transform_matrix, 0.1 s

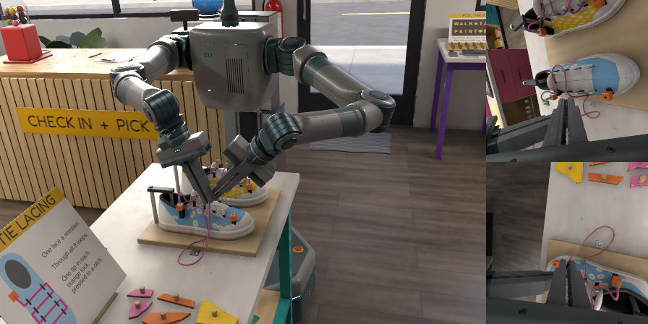R 701 212 975, -5 36 -93, 13 -92 -36, 5. L 672 219 974, 9 -69 -71, -10 71 -70, 5. Base. Camera 1606 741 1574, -82 -38 -43, -40 92 -6
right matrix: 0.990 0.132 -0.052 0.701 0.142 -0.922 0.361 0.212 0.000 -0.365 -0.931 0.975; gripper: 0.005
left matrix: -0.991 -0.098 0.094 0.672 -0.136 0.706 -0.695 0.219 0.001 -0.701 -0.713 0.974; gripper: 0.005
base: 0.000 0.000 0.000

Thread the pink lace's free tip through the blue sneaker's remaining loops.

right matrix: 0.990 0.133 -0.052 0.700 0.143 -0.922 0.361 0.213 0.000 -0.365 -0.931 0.975; gripper: 0.000
left matrix: -0.990 -0.101 0.097 0.673 -0.140 0.705 -0.695 0.219 0.002 -0.701 -0.713 0.974; gripper: 0.000
